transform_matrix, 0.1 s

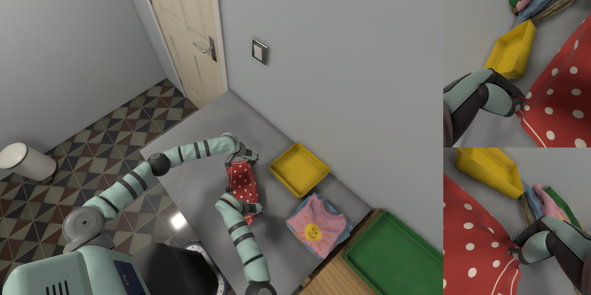R 541 -7 47, 3 -2 -100, 79 -61 3, 0, tips 12 35 103, 14 48 104, 4 48 105. L 678 171 50, 0 0 -100, -76 65 0, 0, tips 11 -38 102, 17 -46 105, 3 -45 104. Base. Camera 394 -127 983, 22 43 -88, 78 -61 -11
right matrix: 0.610 0.792 0.027 0.541 0.792 -0.610 -0.018 -0.007 0.003 0.033 -0.999 0.047; gripper: 0.000; thumb: 0.012 0.035 0.103; index: 0.014 0.048 0.104; middle: 0.004 0.048 0.105
left matrix: -0.653 -0.757 0.004 0.678 -0.757 0.653 0.004 0.171 -0.005 -0.001 -1.000 0.050; gripper: 0.000; thumb: 0.011 -0.038 0.102; index: 0.017 -0.046 0.105; middle: 0.003 -0.045 0.104
base: 0.000 0.000 0.000

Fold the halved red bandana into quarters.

right matrix: 0.606 0.795 0.027 0.538 0.796 -0.605 -0.019 -0.005 0.001 0.033 -0.999 0.062; thumb: 0.016 0.057 0.091; index: 0.017 0.033 0.097; middle: 0.004 0.040 0.101
left matrix: -0.654 -0.757 0.003 0.677 -0.757 0.654 0.003 0.172 -0.004 0.000 -1.000 0.064; thumb: 0.015 -0.057 0.092; index: 0.017 -0.029 0.097; middle: 0.004 -0.039 0.101
